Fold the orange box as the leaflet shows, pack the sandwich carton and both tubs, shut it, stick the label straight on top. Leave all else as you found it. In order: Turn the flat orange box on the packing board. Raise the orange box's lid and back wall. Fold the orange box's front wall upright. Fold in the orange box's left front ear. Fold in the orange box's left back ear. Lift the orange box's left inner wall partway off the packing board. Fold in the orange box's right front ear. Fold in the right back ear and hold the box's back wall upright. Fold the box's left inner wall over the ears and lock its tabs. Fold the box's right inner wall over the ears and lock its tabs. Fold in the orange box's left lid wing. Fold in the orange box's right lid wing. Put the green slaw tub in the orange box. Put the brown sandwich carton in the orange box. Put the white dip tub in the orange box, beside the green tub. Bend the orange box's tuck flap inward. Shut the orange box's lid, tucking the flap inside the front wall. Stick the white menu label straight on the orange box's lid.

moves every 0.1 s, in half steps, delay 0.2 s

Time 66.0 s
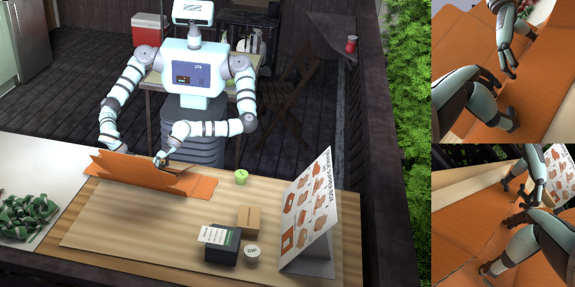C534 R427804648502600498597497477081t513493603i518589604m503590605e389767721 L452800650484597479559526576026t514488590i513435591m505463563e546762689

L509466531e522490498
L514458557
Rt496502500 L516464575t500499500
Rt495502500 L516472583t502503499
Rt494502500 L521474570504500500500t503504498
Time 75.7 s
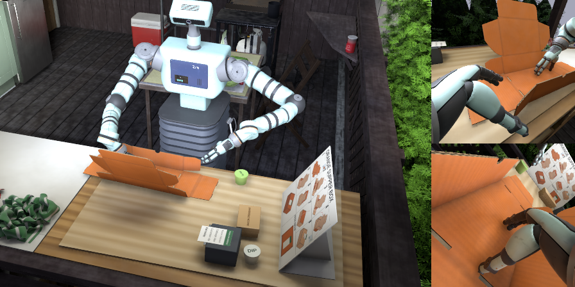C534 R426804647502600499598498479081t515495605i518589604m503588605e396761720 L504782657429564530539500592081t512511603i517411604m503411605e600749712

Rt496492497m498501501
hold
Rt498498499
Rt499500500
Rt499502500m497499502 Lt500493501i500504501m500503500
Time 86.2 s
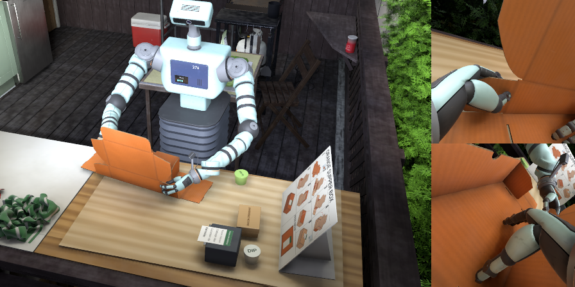C534 R426805646502600499598498478081t514485602i519588605m502601603e396761721 L460797618412539527526493596000t517458599i523450604m503449603e547769687

Rt498508503i498502499m501485503 L518510506t499499499i497500499m500500499
Rt498509503m501484503 L538508498
Rm501483503 L556502484t499500499i499502499m500502499
Rt497509502m501482503 L565496478t499503499i499499499m500498499
R498516502503500503500m501480504 L566482494t498519503i500490500m500489500
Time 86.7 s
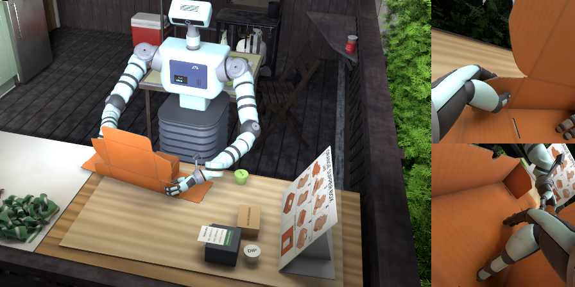C534 R426805646502600499598498478081t513487603i518589604m503597603e396761721 L465797618412538528527493596000t516458599i517445604m503446603e550771689

R497516503t497510503m501480504 L561464516t498529505i501484501m500484502
Rm500479504 L557456527t498522505i501484501m500489502e577478514
Rt498510503m500479504 L553458527i501489500
Ri500501500m500478504 L530474518t499504501i501499500m500501501
Ri501500500m500477503 L507490505i500506500m500503500
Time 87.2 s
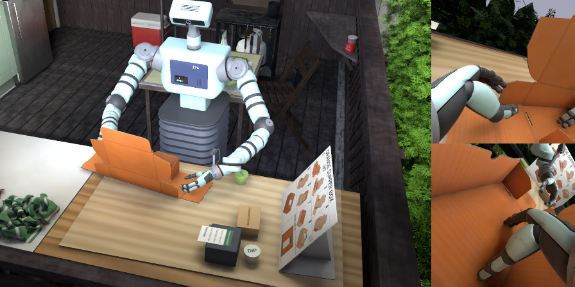C534 R426805646502600499598498478081t512489603i517589604m504594604e396761720 L484789621411538527527493596043t513484604i517427605m503432605e568767693

Rt499509502 Lt500501500i500508500
Rm501476503 Lt500501500
Rt500508502m500476503
Rm500475502
Rm500475502 L498498500
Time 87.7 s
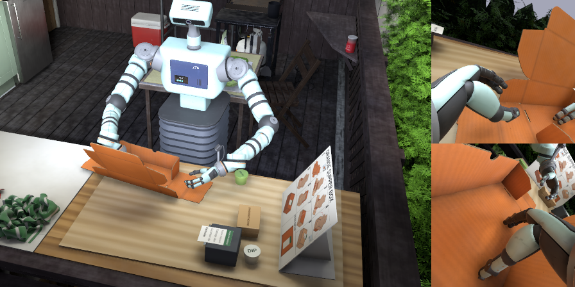C534 R426805646503600499598497478081t512490603i518589604m504592604e396761720 L486788622411537528527493596040t513486604i518434605m503434605e570766693

Rm500475502
Rt500508502m500474502
L496498501
hold
Rt501507502m500475502
Rm500475502
Rm500475502
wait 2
Rt501506501
hold
Rt502505501
hold
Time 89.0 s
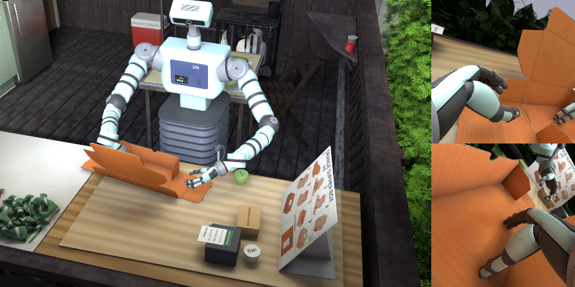C534 R427805646503600498598497478081t512491604i518589604m504589605e396761720 L486788622411537528527493596040t513487604i518434605m503434605e570766693

hold
hold
Rm500477501
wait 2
Rt502506501
Rm499478501
hold
Rt502505501
Rt502503500
Rt502501500m500479502
Rm500480502
hold
Rt502502500m500481502
Rm500482502
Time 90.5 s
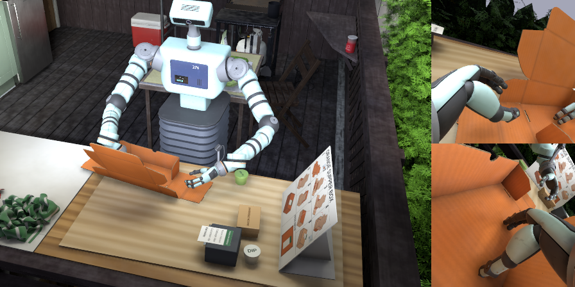C534 R427804646503600498598497479081t513492603i518589604m503588605e396761720 L486788622411537528527493596040t513487604i518434605m503434605e570766693

hold
R495520505t502503501m500482502 L501498504 B501501498
R502520508504500507500m500483502 L510498508500498500500 B503502494
R510520510504496507500 L519500514500496500500 B506503490
R515520513503494505500 L527500519500494500500 B509504486
R520520514505494505500m501484502 L530498522502494500500 B511505483
R522520513506494507500m502485502 L531500525502494500500 B511505482
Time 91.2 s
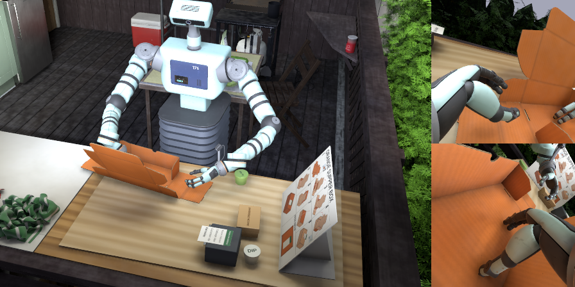C534 R427804646503600498598497479081t513492603i518589604m502587606e396762720 L486788622411537528527493596040t513487604i518434605m503434605e574766691

R522520515504494507500t502502500 L532500527500492500500 B511506481
R519520516504494505500m501486502 L530496527500494500500 B511506482
R517520514504494505500m501487502 L526496524500496500500 B510505485
R512520511504494507500 L518498518500496500500 B507503488
R503520510t500502500 L509498510 B504502492
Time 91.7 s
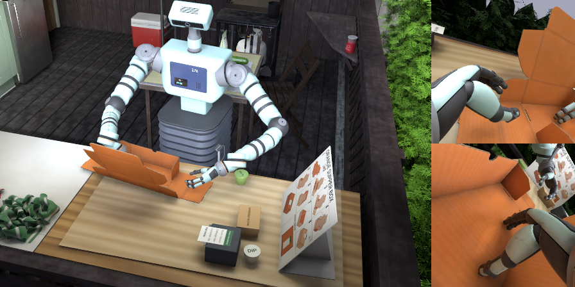C534 R427804646503600499597497478081t515492603i518589604m504587605e395764720 L486788622412537528527493596040t513487604i518434605m503435605e580763685

R497520509m499488503
Rt499502501 L499496503500500500500
Rm500488503
hold
Rm501488502
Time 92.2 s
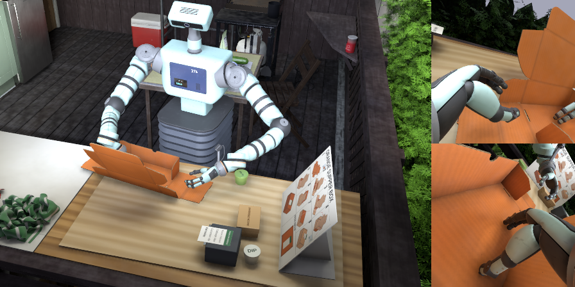C534 R426804646503600499597497478081t513494603i518589604m503588606e394764720 L486788622412537528527493596040t513487604i518434605m503435605e581763684

Rt500501500
Rm501489502
hold
Rm501490502
hold
R498498501500500500500m501490502
hold
Rt500499500m501494501
R497504505t499497500m500498500
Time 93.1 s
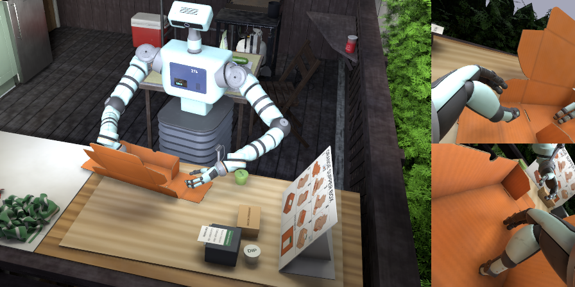C534 R426804646504600498597496478079t513494603i518589604m504583607e394765721 L486788621412537528528492596040t513487604i518434605m503434605e581763684

R494512508502500506500t499496500m499499500 L500496506
R493520511503500508500t499497500m499501500 L497498505
Rm500501500
R496520506504500505500t500498499m501501501
Rm502501501
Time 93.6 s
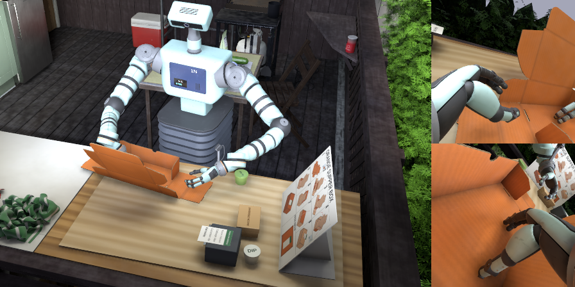C534 R426804646503600498597497478081t512490603i518589604m502585605e394765721 L486788622412537528528493596040t513487604i518434605m503435605e581763684

Rt501498499m502501502
R497518505m502502502
Rm502503502 L498498501
Rm502503502
Rm502504502 L501498502
Rt501499499
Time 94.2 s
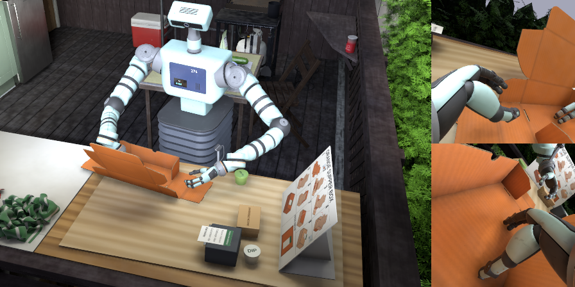C534 R426805646503600498597497477081t512490603i518589604m503587605e394765721 L485788622412537528528492596040t513487604i518434605m503435605e581763684

Rm503505502 L500498500
Rt502500500
Rt502501500m503505501
Rt503502501m503505501
Rt502504501
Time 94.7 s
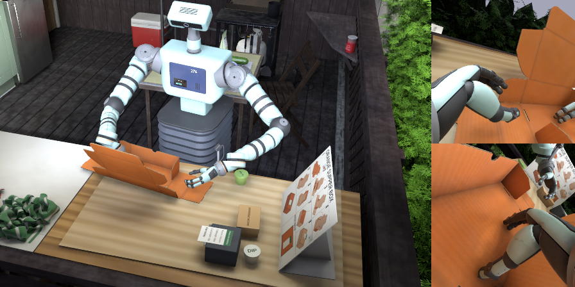C534 R425805646504600498597496477081t513490602i518589604m503588606e394765721 L485788622412537528528492596040t513487604i518434605m503435605e581763684

Rt502505501m503506500
Rt501506501
Rt501506501
Rt501506501
hold
Rt501504501
hold
Rt501503500
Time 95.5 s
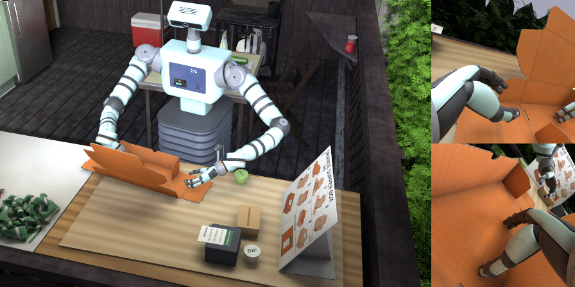C534 R425805646503600498597497477081t514492602i518589604m503589605e394765721 L485788622412537528528493596040t513487604i518434605m503434605e581763684

Rt500503500m503506500
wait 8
L501498496498500501500t500502500i500499500m500499500
L499502477494504502500i500498500m500498500
L497506459489508504500t500502500
Rt500502501m503505501 L496506451485510505500
L494506451485510505500
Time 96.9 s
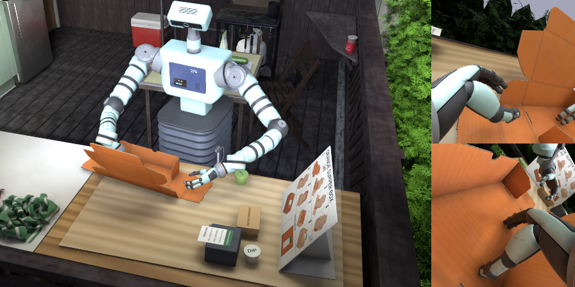C534 R425805646502600498597497477081t513492602i518589604m503590605e394765721 L485788619412538529530496595042t513488604i518433605m503433605e579765684

L494508451485508505500
Rt499503500 L494510451489506504500t500503500i500498500m501497500
Rm503506500 L489516455502492499500t500507500i500494500m501494500
L482524458515478495500
Rm503506500 L480528458523472494500
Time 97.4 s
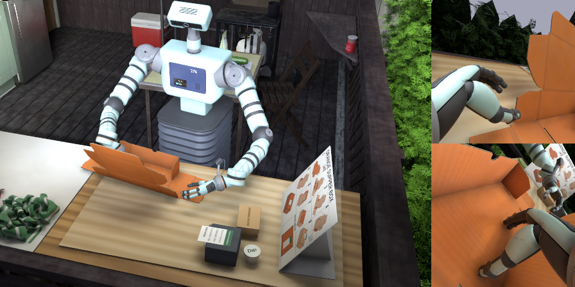C534 R425804646503600498597497477081t514492602i518589604m504589606e393765721 L483792604412537530535507593049t512491604i518430605m504430605e561772678

L478528459523472494500
L464528474519476494500
L451524497513484494500
L454512526505496496500
L464498550498508501500
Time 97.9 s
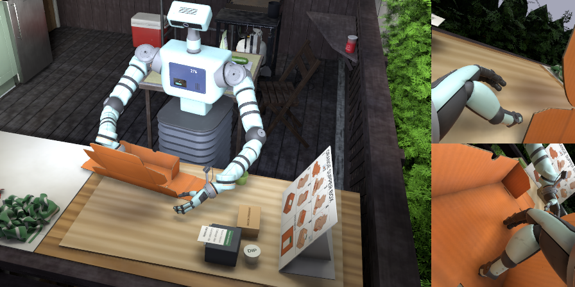C534 R425804646503600498597497477081t513492602i518589604m504590605e393765721 L473800597409537519515488598056t512495604i518426605m504427605e554770673

R506518504 L477488565496520501500e526500508
L481482570496526501500e526498508
L466482562496526501500
Rt498502500 L449488549500524500500t501498500i500502500m500502500
L449494530502516499500t501494500i500505500m500501500
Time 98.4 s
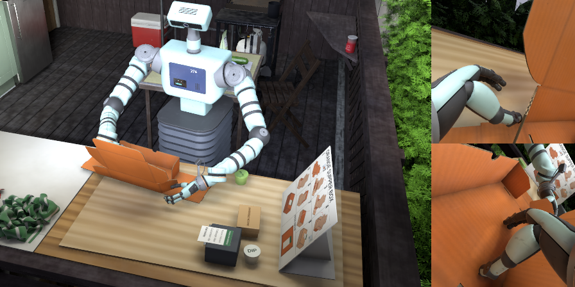C534 R425804646503600498597497477081t513492602i518589604m504590605e393765721 L464797613413538532531491595055t512494604i518426605m504427605e559770675

L458498514t501488499i500509500m500503500
Rm502504500 L469502508t502476497i500516499m500508500
L475502508498500501500t502473495i499517498m500511499
L483500506t502471491i499519496m500513498
Rm502503500 L485500507t499509502i500496501m500500501
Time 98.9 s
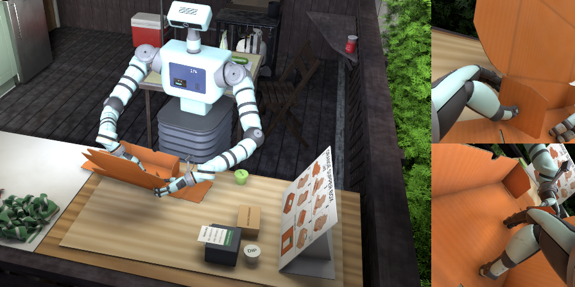C534 R425805646502600498597497477081t513492602i518589604m504591605e393765721 L454797618416538539538490592031t514479603i518438605m504433605e553770673

L490500508t499511503i501496501m500498501
L492500507t499507503i501498501m500498501
Rt499502501m501502501 L493500504t501493498i500505499m500503499
L494500502499500503500t500503501i500498501m500502501
L496500501m500504500
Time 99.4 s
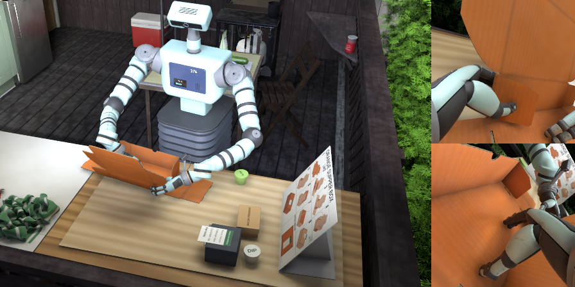C534 R425805646502600499597498477081t513492602i518589604m504591605e394765721 L451797620416538538538491592022t513474603i518442605m504438605e551771673

L496500501m500504500
L496502501i500499500m500505500
Lm500504500
Rm502502501 L499500503498500501500m499504501
Lm499505500
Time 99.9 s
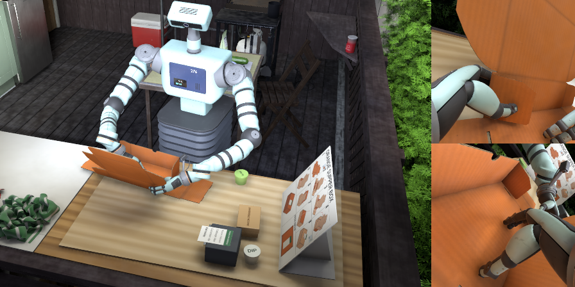C534 R425805646502600498597497477081t513492603i518589604m503590605e394765721 L450798620415537538538492592025t513479605i518439606m504444605e550772674

Rt500502500 L500500500m500505500
Lt500499500i500502500m500501500
Lt500487497i500509498m500503498
Lt501480494i500513497m500505497
Rm501501501 Lt501483495m500506497
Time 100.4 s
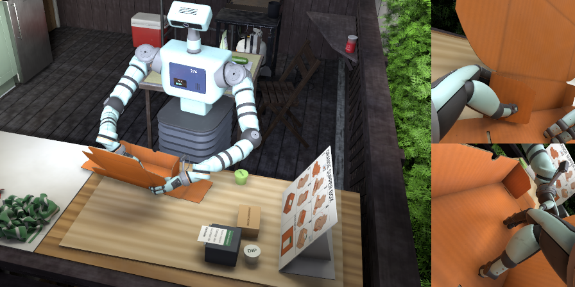C534 R425805646502600498597497477081t513492603i518589604m504591605e394765721 L450798621415537538538493592020t513477604i518442605m503447606e550772674

Lt501488495i499510496m501507497
Lt501491496i499510496m501507497
L504500501t501492497i500508497m500505498
L511498501t500497499i500502500m500501500
Rm501500502 L518498498t499500500i500499501m499499500
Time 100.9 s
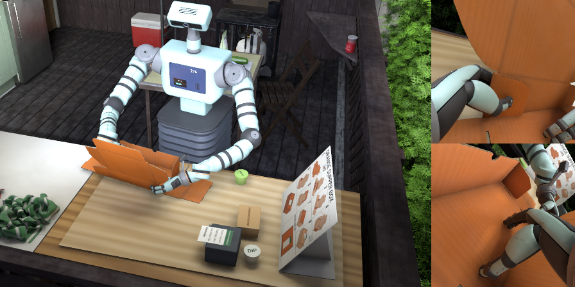C534 R425805646502600498597498477081t513492603i518589604m504591605e394765721 L450798621415537538538493592003t514466601i517449603m504452603e550772674

L535496491t500501500i500498501m500498500
L549496482t500499500i500501500m500501499
L557496475t500499499i500501499m500501499
L560494472t500502500i500498500m500498500
Rm501499501 L559480489t499512502i500489501m500488501
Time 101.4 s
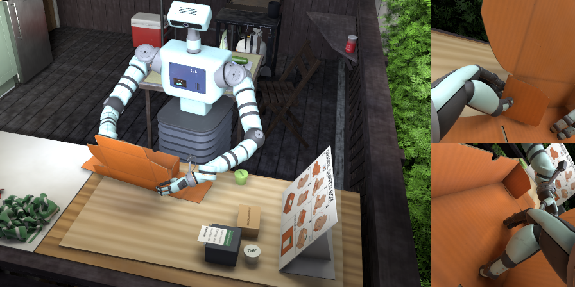C534 R425805646503600498597497477081t513492603i518589604m503590605e394765721 L459798617415537538538493592005t514466601i518447604m503450604e555772676

L560464510t499517503i500488501m500486501
L561456520t499515503i500492501m500489501
L557458519t499510501i500497500
Rm501499502 L534474512
L510490505t500503500m500499500
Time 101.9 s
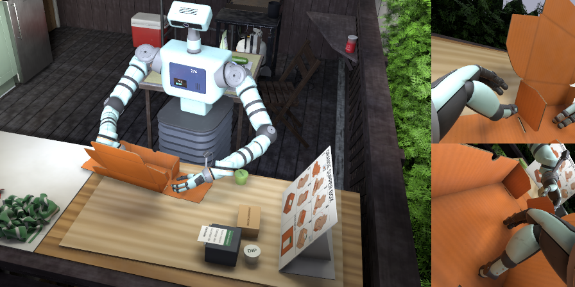C534 R425805646502600498597497477081t513492602i518589604m503590605e394765721 L476789619415538537537493592035t513483605i518435605m503436605e570767679

hold
hold
hold
hold
hold
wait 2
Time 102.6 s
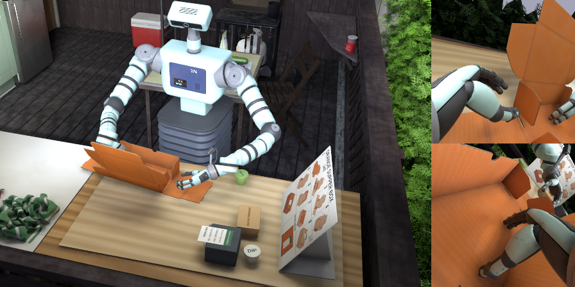C534 R425805646503600498597497477081t513492602i518589604m503590605e394765721 L477788619415537538538493592039t512486604i518435605m503435605e571767679

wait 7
Rm502499501
hold
hold
Rt500502500m502499502
hold
hold
hold
hold
hold
Rm501499502
hold
hold
L510494499489514493500
L518488498479528486500
L519486500475534483500
L519484500475534483500
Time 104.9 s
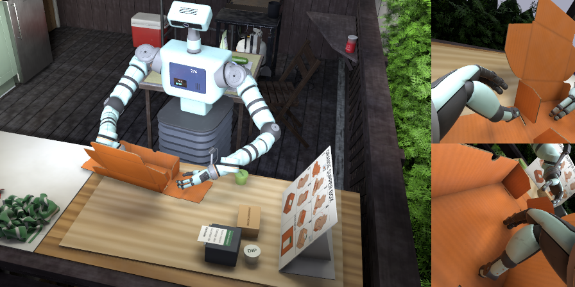C534 R425805646503600498597497477081t513492602i518589604m503590605e394765721 L479787619420542541544497590039t512486604i518435605m503435605e571767679

L519486500475534483500
L519486500474534485500
L519488500474534485500
Rm501499501 L519492500474534485500
L520496502473534488500
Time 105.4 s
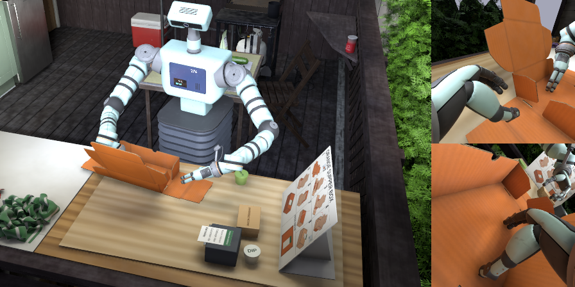C534 R425805646503600498597497477081t513492602i518589604m503590605e394765721 L485784620445566551573509568039t512486604i518435605m503435605e567760673

L518498503473534490500
L518500503472534491500
L518504504472536492500
L518504504473536494500
L518506504473534494500
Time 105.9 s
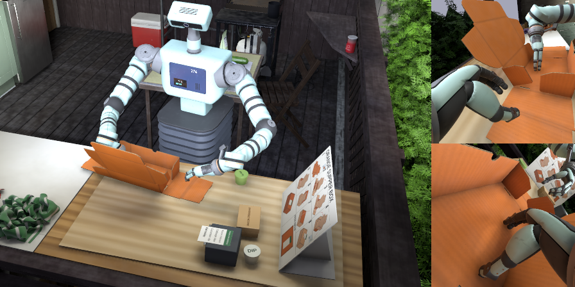C534 R425805646503600498597497477081t513492602i518589604m503590605e394765721 L491785621468584545592516537039t512486604i518435605m503435605e564757670

L520508504471534495500
Rm501498502 L520508504472534497500e499492496
L518510504472534497500
L519512506472534497500
L519512506472534497500
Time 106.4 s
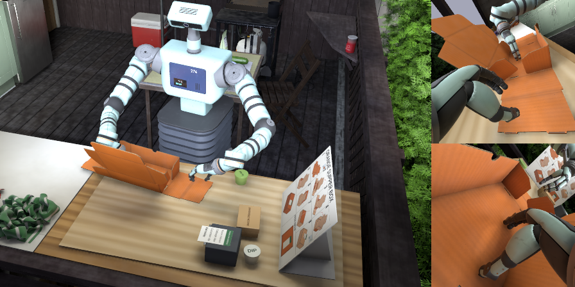C534 R425805646503600498597497477081t513492602i518589604m503590605e394765721 L497788621483595528598517500039t512486604i518435605m503435605e563756669

L521510506472534497500
L521510506473534496500
L518512504475532496500
L511506503484520497500
hold
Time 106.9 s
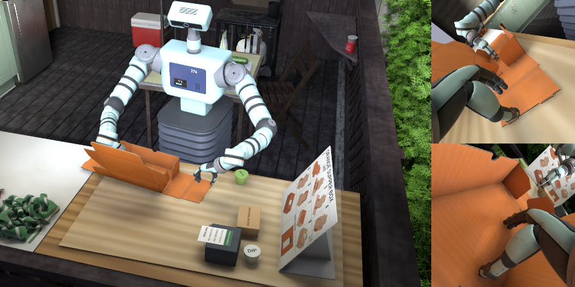C534 R425805646503600498597497477081t513492602i518589604m503590605e394765721 L503792622491599505593510465039t512486604i518435605m503435605e565756670

hold
L500500500500500500500
hold
hold
hold
hold
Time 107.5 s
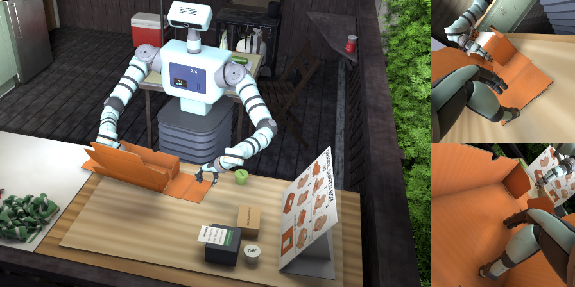C534 R425805646503600498597497477081t513492602i518589604m503590605e394765721 L503792622492600503592509462039t512486604i518435605m503435605e565757670

Rm502498502 Li500499500
Lt500503501i500496501m500503499
Lt500510501i498488501m501517490
Lt500518500i496482500m501524476
Lt501520498i496482498m502523465
Li497488497m501511470
Lt500508498m501504483
Rm501498502 Lm500501493
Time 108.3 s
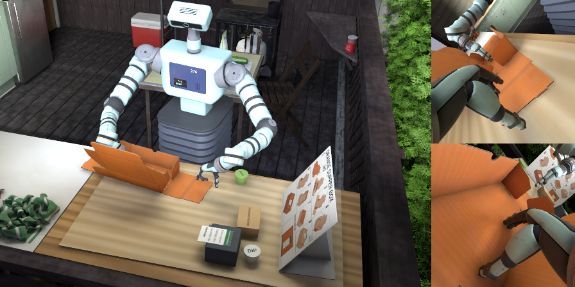C534 R425805646503600498597497477081t513492602i518589604m504590605e394765721 L503792622492600503592509462055t513506605i514414605m505462574e565757670

hold
hold
Lm500500499
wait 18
L498508501t500493502i500502501
L497516503t500490499i500507499
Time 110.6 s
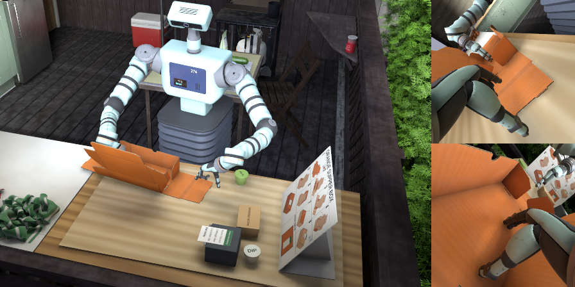C534 R425805646503600498597497477081t513492602i518589604m504590605e394765721 L503792622492600503592509462060t513511603i513412604m505464562e565757670

L497520503t500487495i500512494
L498522501t500488488i500512488
L498522501t500490488i500511488
L497520503t500490491i500510492
L497520503t500494499i500505500m500500499
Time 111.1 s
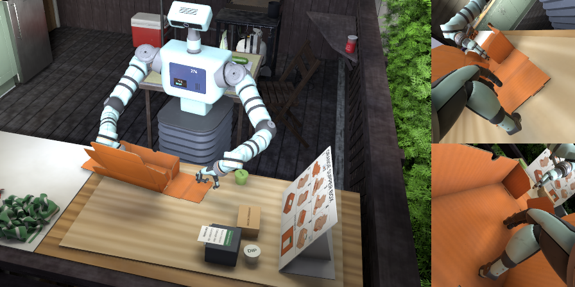C534 R425805646503600498597497477081t513492602i518589604m504590605e394765721 L503798623492600503592509462036t513494597i513428596m505464562e564759671

L496518501t500501499i500499499m501500500
L498518501t500498499i500501499
L498518501t501491497i502509497m500500499
L499516503t500501499i500502500m499500500
L499514503t500500499i500501500
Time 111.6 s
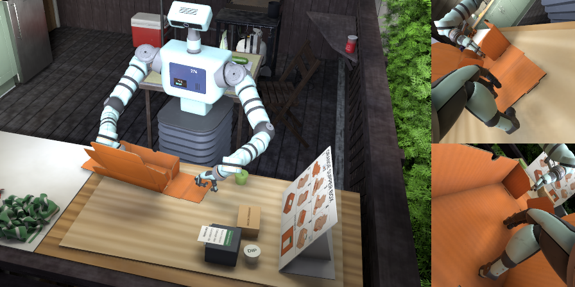C534 R425805646503600498597497477081t513492602i518589604m503590605e394765721 L502804623492600503592509462023t513485591i514436591m506464562e563762672

L498510501t500502500i499497500m500500501
L498508501i500499500
L498508501i500499500
L500508500
L500508500
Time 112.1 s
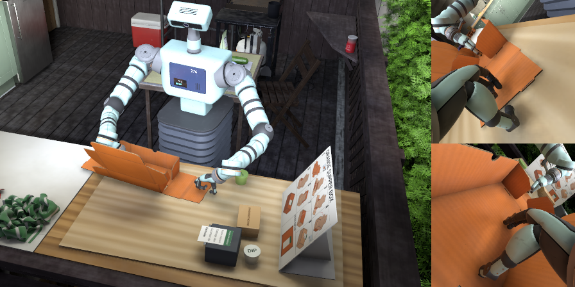C534 R425805646503600498597497477081t513492602i518589604m503590605e394765721 L502807623492600503592509462023t513486590i513436591m505464562e562764673

L498506501
L492504503
L487502504
Rm501499501 L485502505
L485502505i500499501
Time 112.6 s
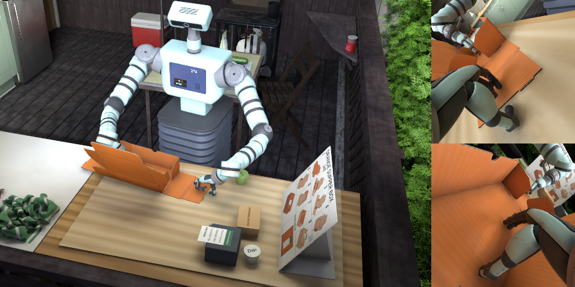C534 R425805646503600498597497477081t513492602i518589604m503590605e394765721 L500808624492600503592508462023t513486590i514437591m505464562e561765673

L487502506
L491502505501500502500t500499501
Rm501499502 L494496502503500509500i499498501
L494490502508500516500
L494484502509500522500
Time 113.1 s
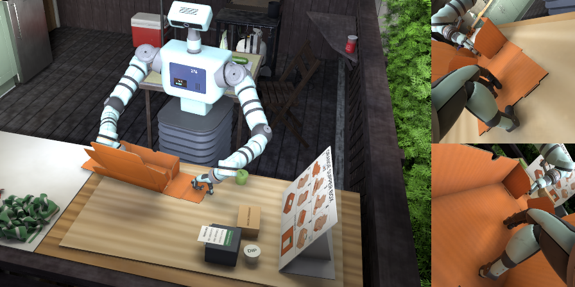C534 R425805646503600498597497477081t513492602i518589604m503590605e394765721 L498808625491600503592510462024t513486590i514436591m505464562e561765673

L494476502511500526500i500501500
L493470504511500528500
L489466506511500528500
L485466507509502520500t500494498
L480468509506502511500t500493497
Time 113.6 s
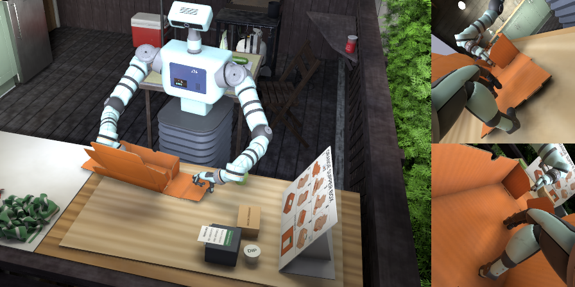C534 R426805646503600498597497477081t513492602i518589604m504588605e394765721 L497803625469594512588533465027t513489592i513436592m505464563e561766674

Rm501502501 L476470510502500506500
L472472511501500502500t501492498
Rm501503501 L468472513500500500500t501493498
L466474513499500496500t502494498
Rm501503501 L465476514497502492500t502495499
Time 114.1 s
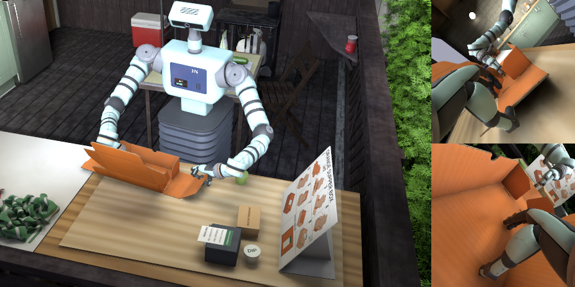C534 R426804646503600498597497477081t513492602i518589604m503588605e394765721 L494794627463592514585539465024t513486590i513436592m505464563e561765673

Rt501501500m501503501 L463472515496502489500
L454460520494500483500t500500501
L444452523493498479500t499504502
L435454526492500484500
L426458531
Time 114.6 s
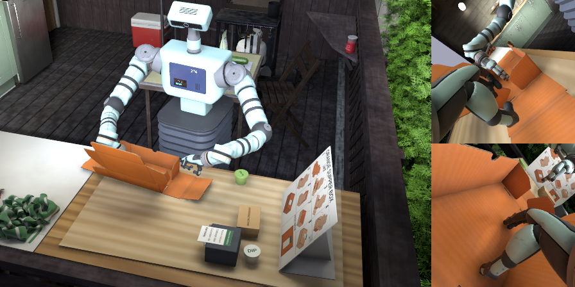C534 R425804646502600498597497477081t513494602i518589604m504590605e394765721 L483785631475596510589527464019t515481589i513436592m505464563e560762670

L415466535499500498500
L413476535
L442486523
L482494508
hold
